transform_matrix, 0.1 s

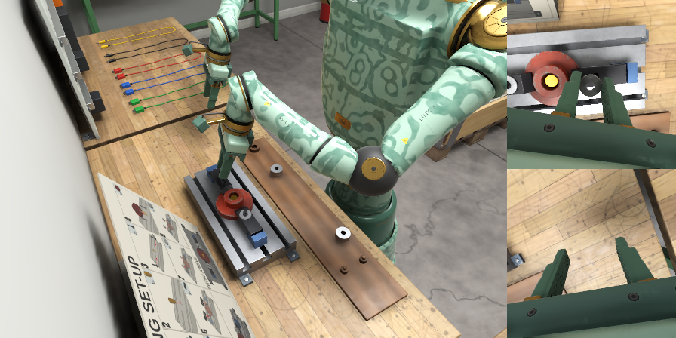R 392 -321 127, 30 -7 -95, -22 -98 0, 59. L 485 -28 118, 31 -9 -95, -30 -95 0, 26. Base. Camera 695 545 688, -33 -65 -69, -88 48 -3
right matrix: 0.930 -0.220 0.296 0.392 -0.210 -0.975 -0.066 -0.321 0.303 -0.001 -0.953 0.127; gripper: 0.059
left matrix: 0.903 -0.301 0.307 0.485 -0.286 -0.954 -0.094 -0.028 0.321 -0.003 -0.947 0.118; gripper: 0.026
base: 0.000 0.000 0.000

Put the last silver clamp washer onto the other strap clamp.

right matrix: 0.930 -0.220 0.296 0.392 -0.210 -0.976 -0.066 -0.321 0.303 -0.001 -0.953 0.128
left matrix: 0.905 -0.290 0.311 0.489 -0.273 -0.957 -0.099 -0.034 0.326 0.004 -0.945 0.114; gripper: 0.000
